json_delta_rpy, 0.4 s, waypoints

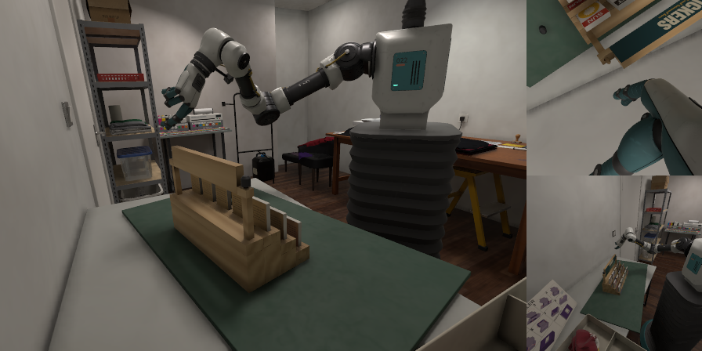R 460 -604 360, 24 -90 -37, 52 44 -74, 96, tips 15 -13 123, 24 106 124, 6 106 125, -10 40 66, -21 39 60. Base. Camera 1050 -9 387, -86 -43 -29, -44 90 -4

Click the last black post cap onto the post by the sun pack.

{"arm": {"position": {"x": -4.6, "y": -1.4, "z": 0.6}, "rotation": {"roll": -0.1, "pitch": -0.1, "yaw": 0.0}, "thumb": {"thumb_x": 0.1, "thumb_y": 0.0, "thumb_z": 0.2}, "index": {"index_x": 0.1, "index_y": 0.0, "index_z": 0.1}, "middle": {"middle_x": 0.0, "middle_y": 0.2, "middle_z": 0.0}, "ring": {"ring_x": -0.1, "ring_y": -0.1, "ring_z": -0.3}, "little": {"little_x": 0.3, "little_y": 0.1, "little_z": -0.2}}, "base": {"forward": 0.7, "left": 0.5, "turn_left": -0.3}}
